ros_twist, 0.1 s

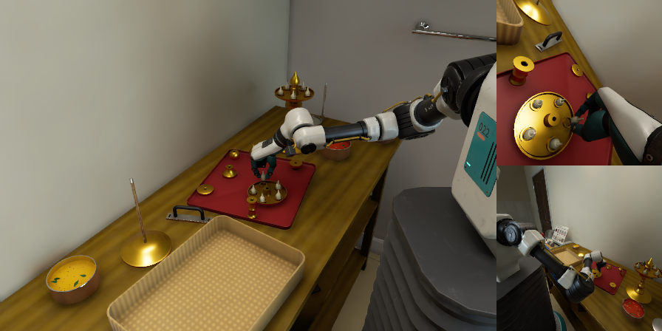R 417 -491 56, -2 -13 -99, 99 -12 0, 3, tips 15 34 125, 15 60 126, 6 44 67, -9 41 59, -21 40 54. Base. Camera 423 505 728, 4 -84 -54, -100 -3 -2

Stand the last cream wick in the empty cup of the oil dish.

twist: {linear: {x: 0.000, y: 0.000, z: 0.000}, angular: {x: 0.00, y: 0.00, z: 0.00}}
gripper: {position: 0.000}
thumb: {thumb_x: 0.000, thumb_y: 0.000, thumb_z: 0.000}
index: {index_x: 0.000, index_y: 0.000, index_z: 0.000}
middle: {middle_x: 0.000, middle_y: 0.000, middle_z: 0.000}
ring: {ring_x: 0.000, ring_y: 0.000, ring_z: 0.000}
little: {little_x: 0.000, little_y: 0.000, little_z: 0.000}
cmd_vel: {linear: {x: 0.000, y: 0.000}, angular: {z: 0.00}}
